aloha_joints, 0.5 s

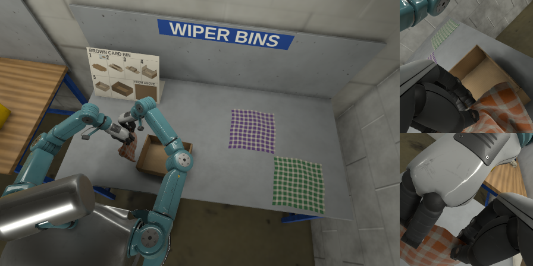R joints 87 9 -61 66 95 -84 -33, 520 33 1026, -13 0 -99, 1 100 0, 0, tips 16 35 125, 20 49 125, 4 49 126. L joints 75 23 -49 102 86 -89 -21, 453 30 1027, 0 0 -100, 0 100 0, 0, tips 16 -41 122, 21 -57 124, 4 -56 124. Torso joints 279. Base. Camera 108 -361 1978, 44 5 -90, 20 -98 5
[1.301, 0.405, -0.858, 1.774, 1.502, -1.546, -0.367, 0.00, 0.016, -0.041, 0.122, 0.021, -0.057, 0.124, 0.004, -0.056, 0.124, 1.524, 0.151, -1.060, 1.159, 1.661, -1.457, -0.575, 0.00, 0.016, 0.035, 0.125, 0.020, 0.049, 0.125, 0.004, 0.049, 0.126, 0.279, 0.000, 0.000, 0.000]

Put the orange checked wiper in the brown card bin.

[1.271, 0.358, -0.899, 1.738, 1.449, -1.504, -0.387, 0.00, 0.017, -0.055, 0.117, 0.021, -0.047, 0.120, 0.004, -0.052, 0.122, 1.468, 0.220, -1.058, 1.223, 1.643, -1.435, -0.598, 0.00, 0.017, 0.056, 0.117, 0.020, 0.037, 0.120, 0.005, 0.042, 0.122, 0.279, 0.000, 0.000, 0.000]
